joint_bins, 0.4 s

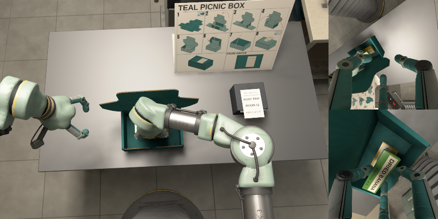R joints 90 9 -104 80 -115 90 44, 528 2 113, 0 0 -100, -100 -1 0, 45, tips 0 -35 147, 23 17 145, -23 16 145. L joints 107 42 -99 91 -100 100 107, 535 207 288, 0 -21 -98, 0 98 -21, 60, tips 0 38 147, 33 -19 147, -33 -19 147. Torso joints 462. Base. Camera 362 -37 1016, 25 -1 -97, -6 -100 0

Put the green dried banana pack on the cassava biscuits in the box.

115 126 124 122 122 118 130 55 128 128 128 128 128 128 128 128 128 128 128 128 128 128 128 128 109 128 128 128 128 128 128 128 128 128 128 128 128 128
